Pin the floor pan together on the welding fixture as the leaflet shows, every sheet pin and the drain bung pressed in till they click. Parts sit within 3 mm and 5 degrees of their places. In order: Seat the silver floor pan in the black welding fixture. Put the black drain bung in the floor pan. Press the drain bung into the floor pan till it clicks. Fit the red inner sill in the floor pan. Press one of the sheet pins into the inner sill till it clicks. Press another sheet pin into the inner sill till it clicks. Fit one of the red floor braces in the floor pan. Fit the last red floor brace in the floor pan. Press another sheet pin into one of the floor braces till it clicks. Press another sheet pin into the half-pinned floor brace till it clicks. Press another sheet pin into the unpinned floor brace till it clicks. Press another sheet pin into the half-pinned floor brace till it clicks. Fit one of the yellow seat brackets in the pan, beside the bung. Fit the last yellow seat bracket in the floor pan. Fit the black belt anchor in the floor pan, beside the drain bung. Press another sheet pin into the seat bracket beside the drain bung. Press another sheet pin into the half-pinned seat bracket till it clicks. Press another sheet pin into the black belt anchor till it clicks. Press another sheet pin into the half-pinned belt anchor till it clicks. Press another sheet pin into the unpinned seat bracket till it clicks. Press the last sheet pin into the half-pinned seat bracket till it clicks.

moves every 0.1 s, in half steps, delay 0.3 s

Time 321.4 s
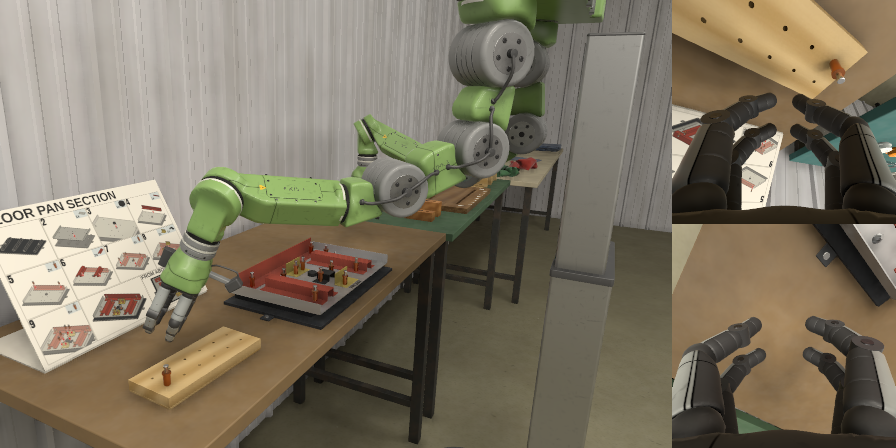C515 R524592627500600500403500474043t519470647i518530647m482529646r482471646e590550593 L428598446458591500499500400015t518516646i518485647m482484647r482515646e526541475

hold
hold
L502496501
hold
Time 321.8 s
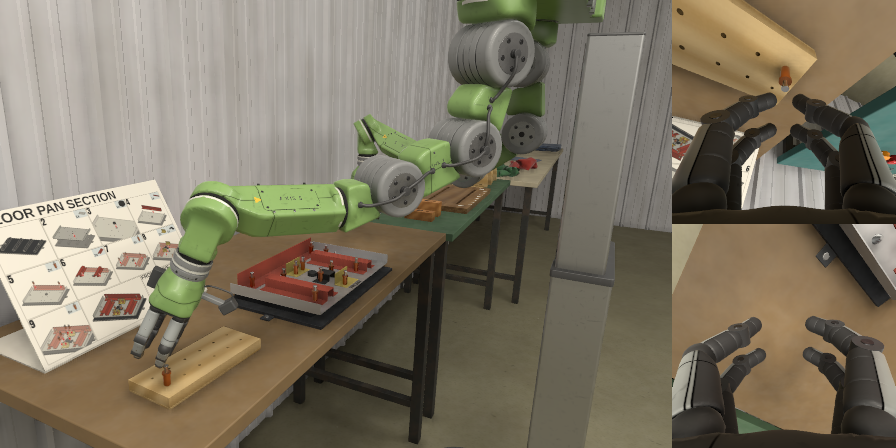C515 R524592627500600500403500474043t519470647i518530647m482529646r482471646e590550593 L429601434458591501499501400015t518516646i518485647m482484647r482515646e524539469

L503500499
L504508500
L504516500
L504518500
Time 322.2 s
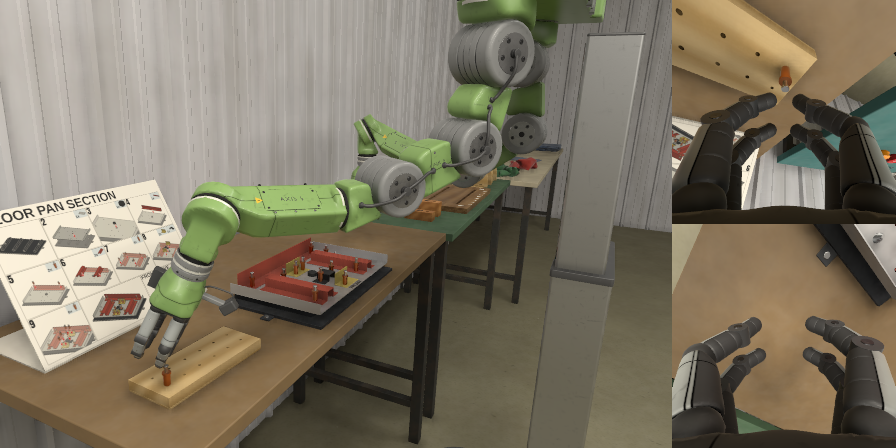C515 R524592627500600500403500474043t519470647i518530647m482529646r482471646e590550593 L429601434458591500499500400015t518516646i518485647m482484647r482515646e524539469

L502514501t500498500i500501500m500502500r500499500
L502510501i500504499m500505499r500496499
L504506502t500499500i500501500m500501500r500499500
Lt500498500i500504499m500504499r500497499
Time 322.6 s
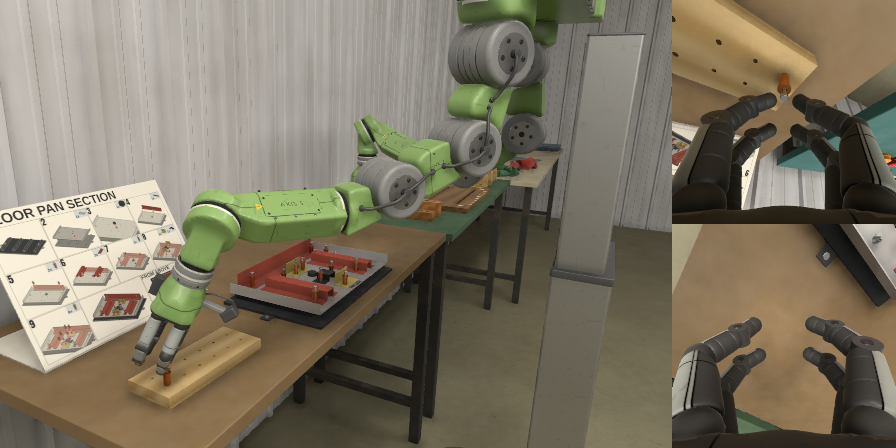C515 R524592627500600500403500474043t519470647i518530647m482529646r482471646e590550593 L429604434458591501499500400015t518516646i518485647m482484647r482515646e524540469

Lt500500501i500499501m500499501r500501501
L503498499t500499501i500502501m500502501r500499501
Lt500496500i500504500m500504500r500497500
Lt500494500i500501500m500506500r500495500
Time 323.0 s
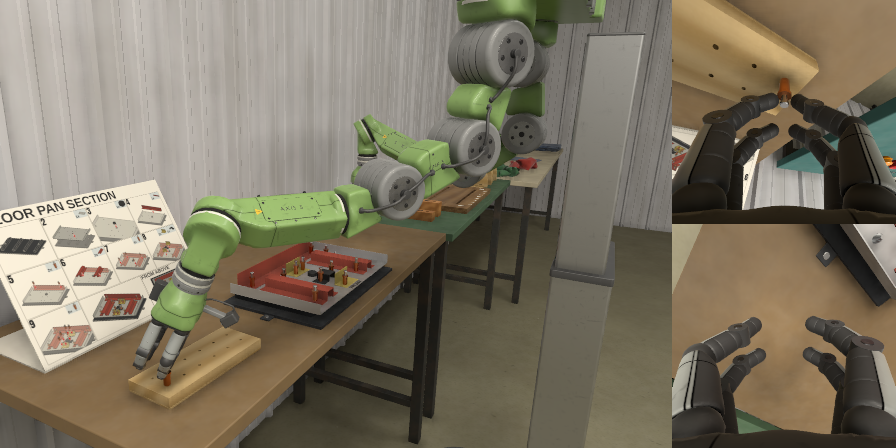C515 R524592627500600500403500474043t519470647i518530647m482529646r482471646e590550593 L429606434458591500499500400009t518513646i518487646m482488646r482513646e524540469

Lt500499500m500506500r500495500
Lm500505500r500496501
Lr500495500
Lt501496498i500504498m500504498r500497498
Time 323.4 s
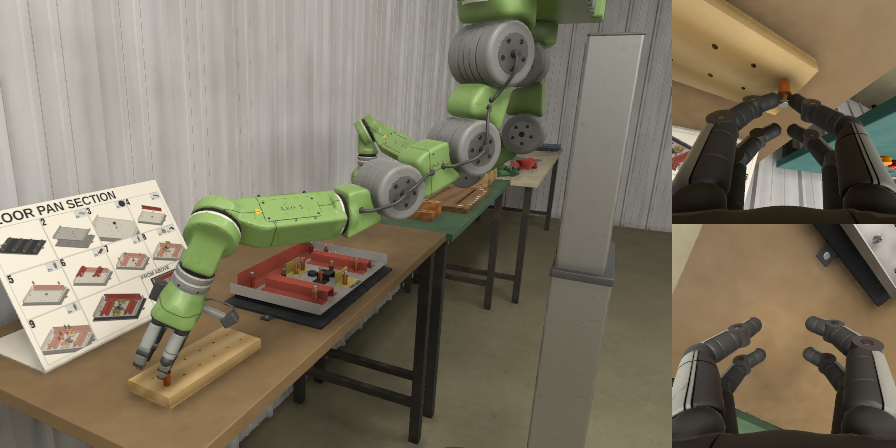C515 R524592627500600500403500474043t519470647i518530647m482529646r482471646e590550593 L429606434458591500499500400007t518511647i518488647m482491647r482511646e524540468

Lt500494498i500506498m500506497r500496497
hold
hold
L504490502
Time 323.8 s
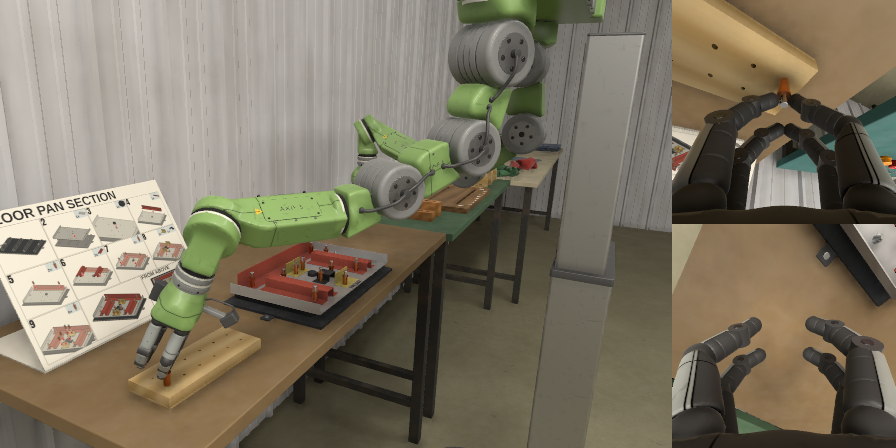C515 R524592627500600500403500474043t519470647i518530647m482529646r482471646e590550593 L429606434458591500499500400008t518511647i518487647m482494647r482507647e524540468

L504480502i500506498
L502472501
L502468501
L502456501
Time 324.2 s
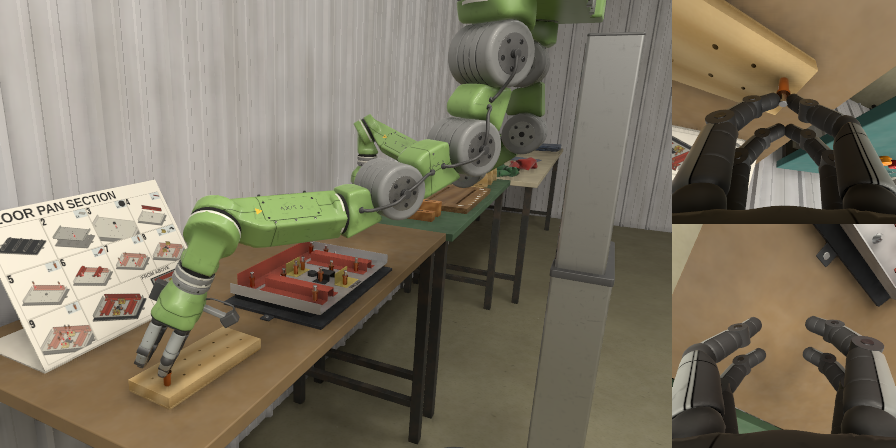C515 R524592627500600500403500474043t519470647i518530647m482529646r482471646e590550593 L429606434458591500499500400004t518509646i518488647m482495646r482508646e524540469

L502444505
L501440531
L502446563
L501466589
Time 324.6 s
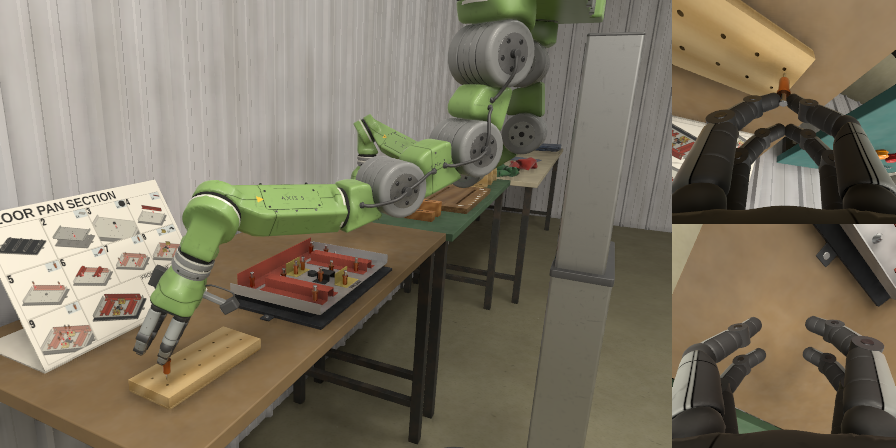C515 R524592627500600500403500474043t519470647i518530647m482529646r482471646e590550593 L429597434457590500499500400004t518509646i518489646m482495646r482508646e525538469

L501486602
L505498608i500506498r500495498
L509500608501500498500i500505498
L515500606501498498500i500506498
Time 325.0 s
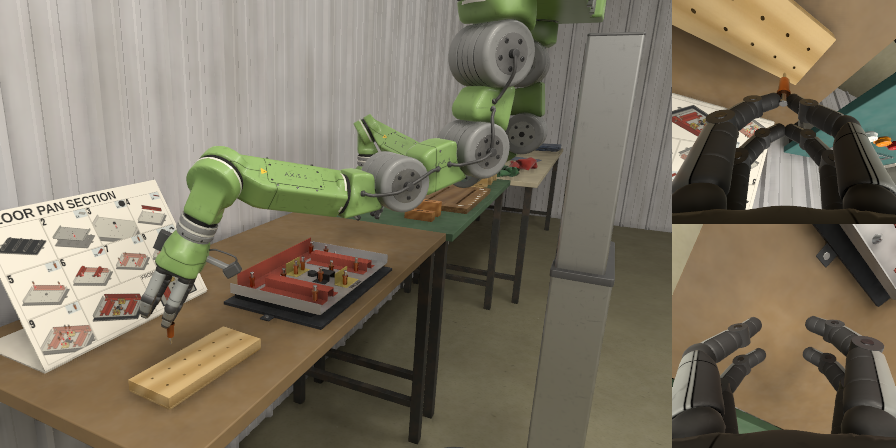C515 R524592627500600500403500474043t519470647i518530647m482529646r482471646e590550593 L429589445457590500499500400004t518509646i518489646m482495646r482508646e527538474

L517498605i500505498
L525498604i500506498
L532498603i500505498r500496498
L539498602502500501500
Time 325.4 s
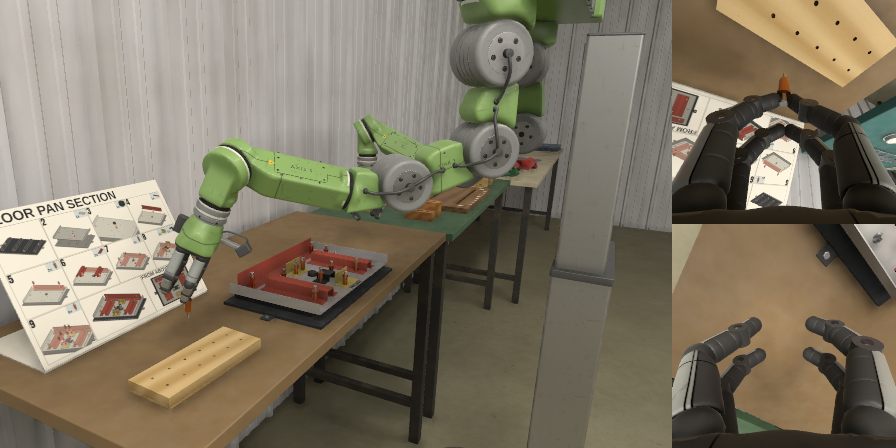C515 R524592627500600500403500474043t519470647i518530647m482529646r482471646e590550593 L430589469458591500500500400004t518509646i518489646m482495646r482508646e532540484

L542498599
L550500596500500500500i500506498r500495499
L557500590500498500500t501496498m500506497r500494498
L562498584
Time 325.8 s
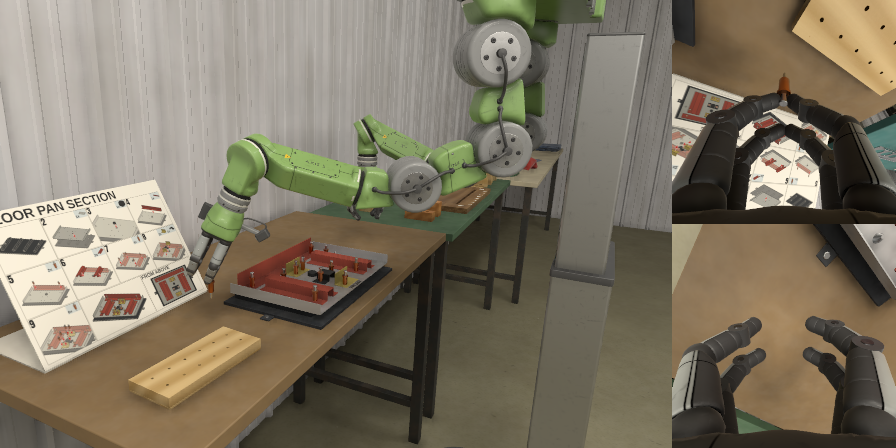C515 R524592627500600500403500474043t519470647i518530647m482529646r482471646e590550593 L436588491458591499501500400004t518509646i518489646m482495646r482508646e539543492

L568498582
L575500577i500507497
L580500570501500498500
L584500566
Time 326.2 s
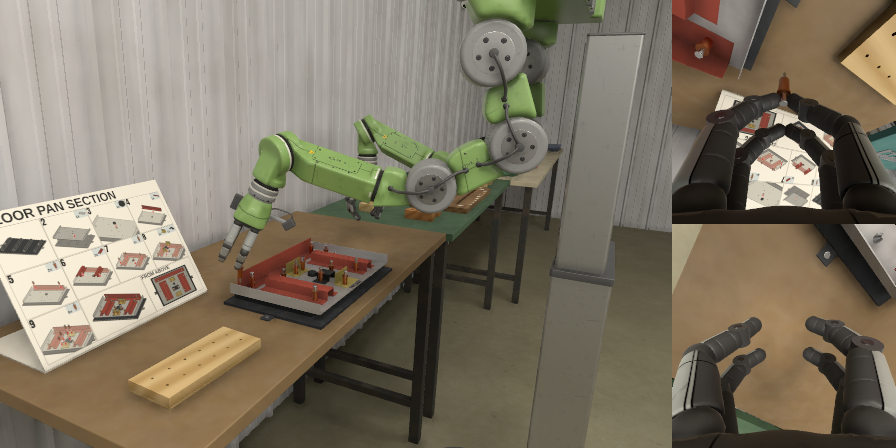C515 R524592628500600500403500474043t519470647i518530647m482529646r482471646e590550593 L447588511457590498502499400004t519509646i518489646m482495646r482508646e549544496

L589500561
L593500556
L594500550501498498500
L598502545
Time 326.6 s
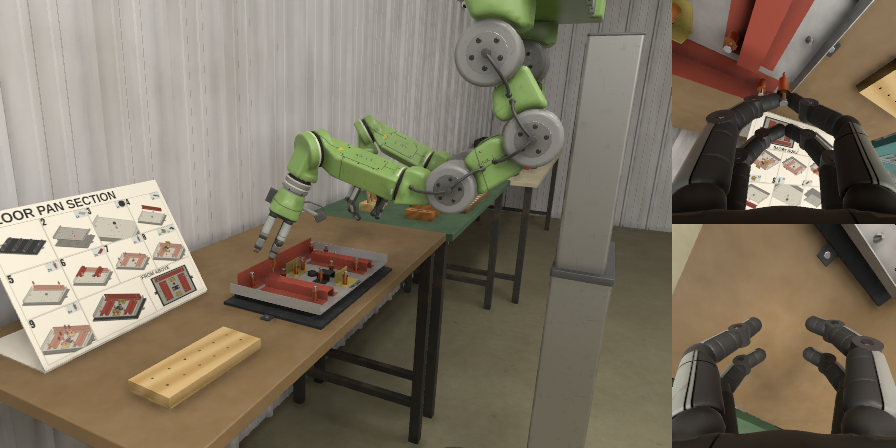C515 R524592628500600500403500474043t519470647i518530647m482529646r482471646e590550593 L464588527457590498502499400003t519509646i518489646m482495646r482508646e560544496

L600502542
L600502537
L598502532501500498500
L579516525t499496499i501506498
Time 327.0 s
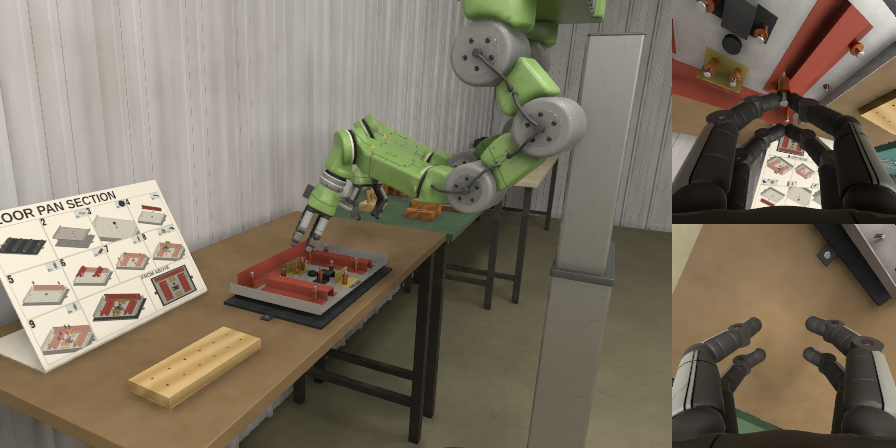C515 R524592628500600500403500474043t519470647i518530647m482529646r482471646e590550593 L484588539457590498503499400003t519509646i518489646m482495646r482508646e570543492

L553530518i501506498
L529538509501500498500i501506498
L510536502t500497499i501504498m500504498r500496498
L503534499i501505498
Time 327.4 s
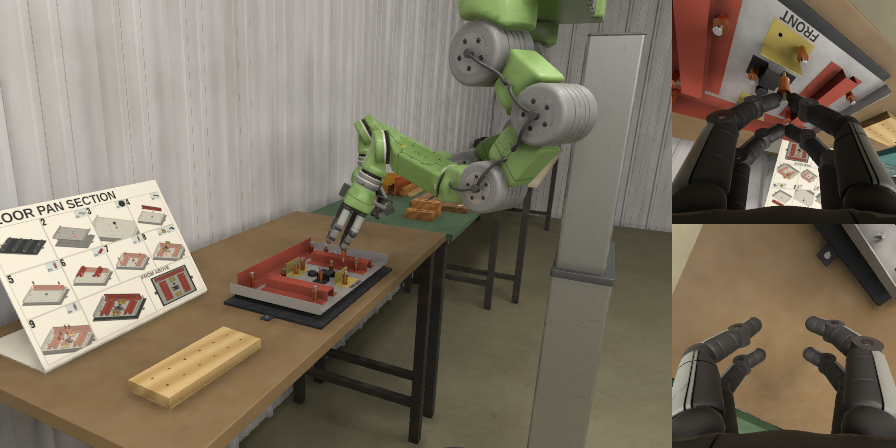C515 R525592628500600500403500474043t519470647i518530647m482529646r482471646e590550593 L504589547457590498504500400004t519509646i518489646m482495646r482508646e574542485

L503530499i501505498
L503518499i501505498
Li501505498
Li502505498
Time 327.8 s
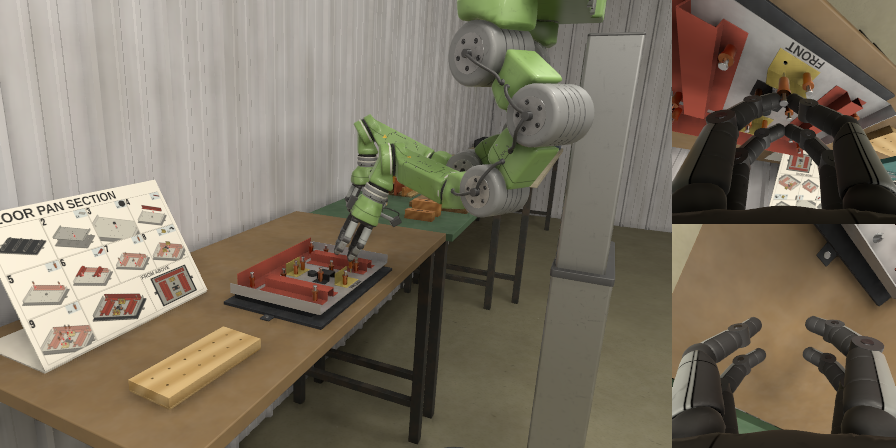C515 R524592628500600500403500474043t519470647i518530647m482529646r482471646e590550593 L507597548458591498504500400004t518509647i518489646m482495646r482508646e574543484

Li502505498
Li502505498
L503502499i502505498
L503504497500498500500i502505498
L501504498i502505498
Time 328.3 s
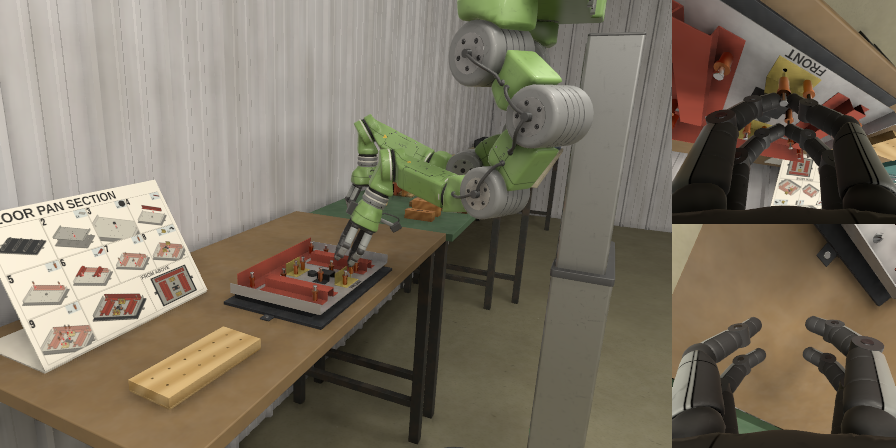C515 R524592628500600500403500474043t519470647i518530647m482529646r482471646e590550593 L507600548458591498504500400004t518509647i518489646m482495646r482508646e575544483

Li502505498
L498504499i502505498
L499506497i502505498
L501508498i502505498
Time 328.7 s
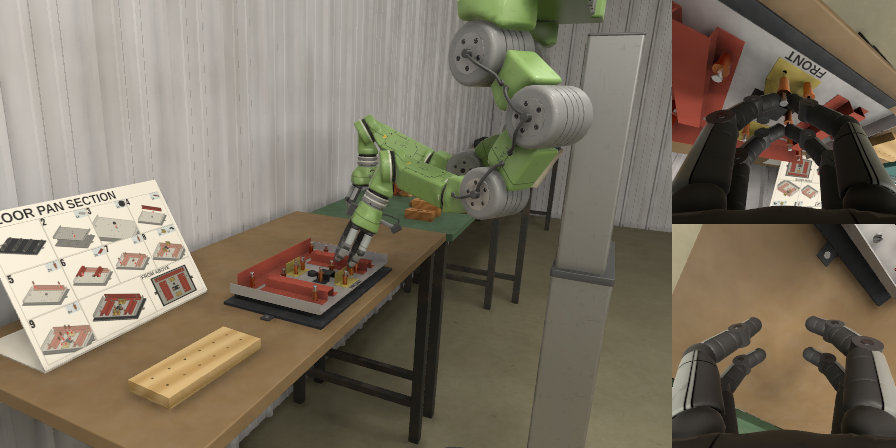C515 R524592628500600500403500474043t519470647i518530647m482529646r482471646e590550593 L507601548458591498505500400004t518509647i518489646m482495646r482508646e574544484

L503508499i502505498
Li502505498
Li502505498
L501500498i502505498
